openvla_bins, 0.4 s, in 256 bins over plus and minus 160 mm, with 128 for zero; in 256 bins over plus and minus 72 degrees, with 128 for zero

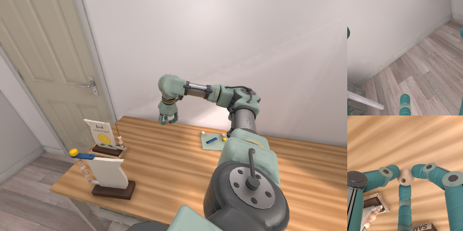R -36 27 701, -9 62 78, 29 77 -57, 20, tips 0 -17 147, 16 9 146, -16 9 146. L -568 276 -171, -83 -7 56, 51 -50 70, 142, tips 0 82 147, 71 -41 147, -71 -41 147. Base. Head -56 33. Camera 1373, 0 -84 -54

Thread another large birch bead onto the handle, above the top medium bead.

59 115 97 128 118 122 9 128 128 128 128 128 128 128 128 128 128 128 128 128 128 128 255 128 128 128 128 128 128 128 128 128 128 128 128 128 128
